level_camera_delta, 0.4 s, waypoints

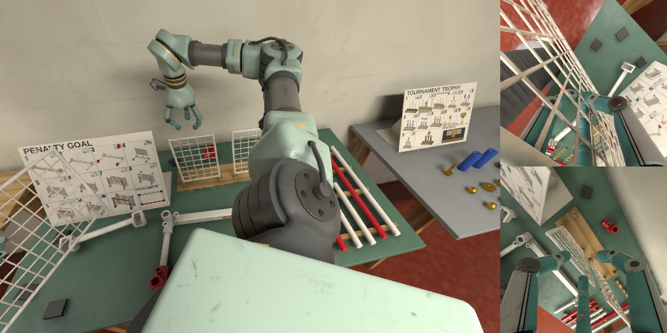R -215 407 598, -5 99 14, 80 -5 60, 46, tips 0 -31 147, 27 15 147, -27 15 147. L -459 380 129, 0 100 0, -98 0 20, 0, tips 0 6 146, 6 -1 146, -4 -1 146. Base. Head -74 46. Camera 714, 0 72 69, 100 0 0

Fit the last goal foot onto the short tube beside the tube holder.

R526600617512442496501i500500500m500500500 L500500500500500500524t500481488i474513480m525513480 B500500500 E500500
